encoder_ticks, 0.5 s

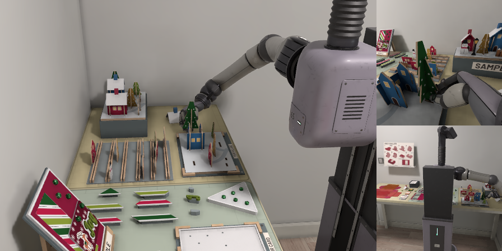R joints 112 100 24 67 -1 -62 -61, 315 -460 34, 5 77 -64, 100 -7 0, 0, tips 13 32 105, 21 43 106, 5 45 106, -8 36 47. Torso joints 796. Base. Camera 450 727 614, -10 -90 -43, -99 10 1
3317,3180,2324,2806,2039,1340,1356,0,13,32,105,21,43,106,5,45,106,-8,36,47,796,0,0,2048

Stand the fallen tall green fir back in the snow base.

3310,3201,2336,2823,2037,1366,1362,0,14,42,102,19,37,103,5,41,104,-8,36,47,796,0,0,2048
